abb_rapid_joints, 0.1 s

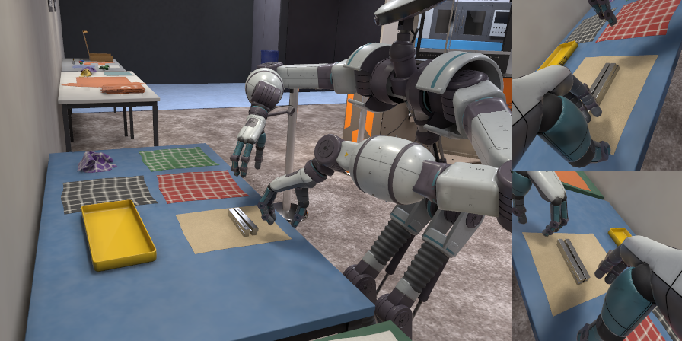R joints 100 68 -82 138 58 -55 36, 550 -147 978, 5 4 -100, 77 64 6, 89, tips 22 3 153, 30 112 155, 6 113 154. L joints 92 62 -84 136 45 -56 44, 540 102 907, 4 -4 -100, -77 64 -6, 44, tips 21 -26 153, 30 -90 155, 5 -91 154. Torso joints 454. Base. Camera 1045 1103 1433, -36 -87 -33, -93 37 4
T_ROB_R: MoveAbsJ [99.8,68.4,-82.4,137.5,57.8,-54.9,36.3], vmax, fine, tool0;
T_ROB_R: g_MoveTo 88.8;
T_ROB_R: Set_thumb [21.6,3.1,153.2];
T_ROB_R: Set_index [29.7,112.0,154.9];
T_ROB_R: Set_middle [5.9,112.5,154.4];
T_ROB_L: MoveAbsJ [91.5,61.8,-84.2,136.3,44.5,-55.5,43.6], vmax, fine, tool0;
T_ROB_L: g_MoveTo 44.1;
T_ROB_L: Set_thumb [21.1,-26.0,153.0];
T_ROB_L: Set_index [29.7,-90.4,154.8];
T_ROB_L: Set_middle [5.4,-90.5,154.4];
Set_torso [453.6];
Set_base [0.0,0.0,0.0];

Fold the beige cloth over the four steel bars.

T_ROB_R: MoveAbsJ [99.3,67.9,-82.5,137.5,56.9,-55.0,36.9], vmax, fine, tool0;
T_ROB_R: g_MoveTo 70.0;
T_ROB_R: Set_thumb [21.6,14.1,153.2];
T_ROB_R: Set_index [29.7,102.0,154.9];
T_ROB_R: Set_middle [5.9,101.5,154.4];
T_ROB_L: Set_thumb [21.5,-25.8,153.0];
T_ROB_L: Set_index [29.7,-90.7,154.7];
T_ROB_L: Set_middle [5.4,-90.4,154.3];
Set_base [0.1,0.0,0.0];
